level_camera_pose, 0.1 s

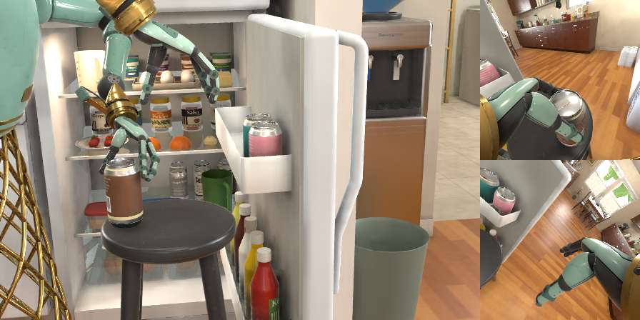R -95 154 863, 0 100 0, 99 0 11, 81, tips 13 -10 103, 18 89 104, 3 90 105. L -225 329 1061, -24 81 -54, -91 0 41, 81, tips 12 8 104, 17 -87 105, 3 -87 105. Camera 1110, -1 28 96, 100 2 0
R476539466500600500599500511081t500500500i500500500m500500500 L444582515476581446409500541081t500500500i500500500m500500500

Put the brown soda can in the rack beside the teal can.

L443583514477581446408500540081
